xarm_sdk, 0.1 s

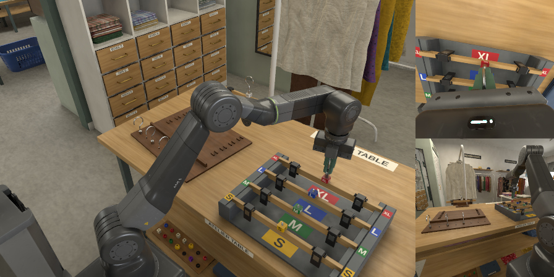R 630 -337 132, 0 0 -100, 19 -98 0, 3. Base. Camera -178 -564 834, 59 54 -59, 65 -76 -5
arm.set_servo_cartesian([629.8, -337.2, 132.2, -179.9, 0.1, 10.9])
arm.set_gripper_position(27)
base.move(0.0, 0.0, 0.0)

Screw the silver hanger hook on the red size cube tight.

arm.set_servo_cartesian([630.2, -337.3, 132.1, -179.9, 0.2, -9.4])
arm.set_gripper_position(331)
